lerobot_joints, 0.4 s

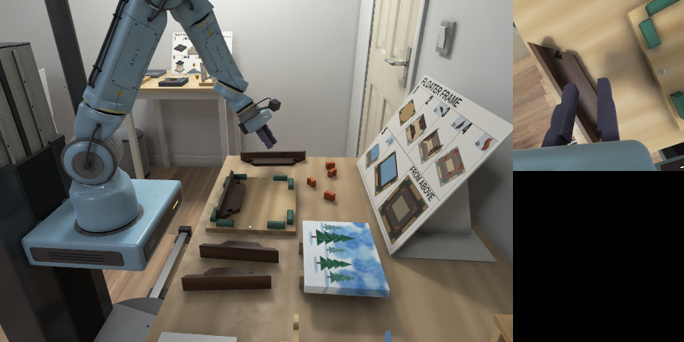R joints -16 24 31 128 -94 49 -65, 454 222 882, 56 -15 -81, -27 -96 -1, 23. Torso joints 423. Camera 525 -696 1249, -11 89 -44, 99 11 -3
{"j1.pos": -16.3, "j2.pos": 24.2, "j3.pos": 30.7, "j4.pos": 128.2, "j5.pos": -93.9, "j6.pos": 48.9, "j7.pos": -64.9, "grip.pos": 32, "t1.pos": 423.3}

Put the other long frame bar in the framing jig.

{"j1.pos": -22.3, "j2.pos": 28.9, "j3.pos": 25.8, "j4.pos": 128.2, "j5.pos": -123.9, "j6.pos": 46.2, "j7.pos": -52.1, "grip.pos": 32, "t1.pos": 423.5}
